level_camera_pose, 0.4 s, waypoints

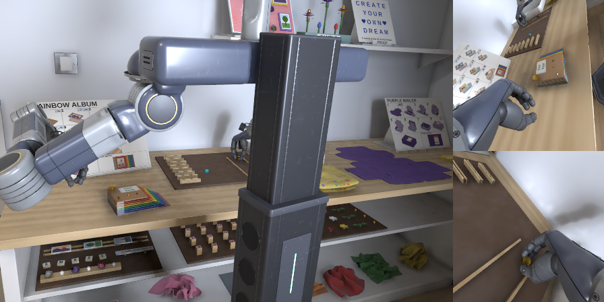R 90 532 1599, 0 100 0, -69 0 72, 12, tips 15 33 124, 24 60 125, 6 61 125, -10 40 62, -21 39 56. L -423 449 1028, 0 100 0, -48 0 -88, 10, tips 15 -34 125, 23 -59 125, 6 -59 125, -10 -40 66, -22 -40 59. Base. Camera 556, 2 30 95, 100 -6 0
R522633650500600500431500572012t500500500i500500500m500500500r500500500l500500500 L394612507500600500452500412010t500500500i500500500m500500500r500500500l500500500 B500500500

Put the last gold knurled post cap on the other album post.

R517626643500600500431500572000t501511497i499494498m500495498r500501496l500500497 Lr500500499
